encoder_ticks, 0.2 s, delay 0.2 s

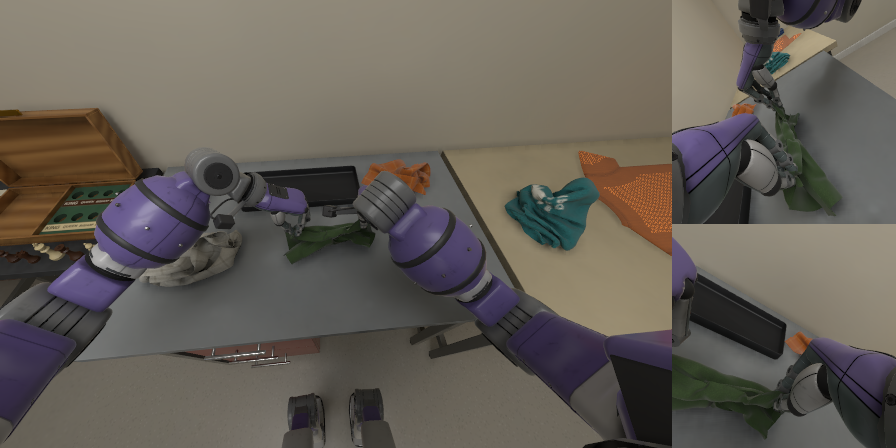R joints 44 23 -39 122 2 -101 54, 456 -101 897, 1 0 -100, 98 -21 1, 0, tips 14 39 125, 22 49 125, 4 50 125, -13 47 122. L joints 58 36 -43 105 70 -74 -32, 446 65 898, 0 0 -100, -21 98 0, 0, tips 15 -39 125, 25 -49 125, 8 -50 125, -10 -43 56. Torso joints 464. Base. Head -5 55. Camera 143 -6 1341, 57 -5 -82, -9 -100 0
2546,2305,1599,3438,2070,897,2658,0,14,39,125,22,49,125,4,50,125,-13,47,122,2709,2452,1556,3247,2847,1202,1689,0,15,-39,125,25,-49,125,8,-50,125,-10,-43,56,464,0,0,2048,1992,2673

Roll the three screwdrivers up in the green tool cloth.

2565,2308,1610,3456,2082,883,2641,0,19,71,111,19,32,117,5,42,121,-13,47,122,2728,2456,1568,3262,2849,1184,1726,0,18,-68,111,19,-36,119,4,-37,117,-10,-42,56,464,0,0,2048,1992,2673
